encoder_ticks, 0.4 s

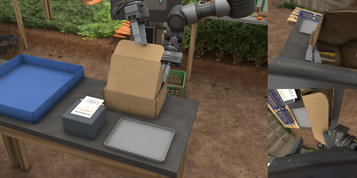R joints 122 6 -106 103 -59 -1 109, 559 29 273, 45 25 -86, -89 20 -41, 66. L joints 94 23 -111 124 -67 -61 -6, 566 119 118, 78 -17 -60, -21 -98 0, 2. Torso joints 695. Base. Camera 1492 130 671, -83 -11 -55, -14 99 1
3434,2112,840,3219,1374,2033,3286,66,3122,2306,782,3461,1290,1358,1981,2,695,0,0,2048

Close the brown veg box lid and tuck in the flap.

3352,2123,831,3164,1401,2087,3243,66,3124,2307,783,3461,1290,1363,1981,3,695,0,0,2048
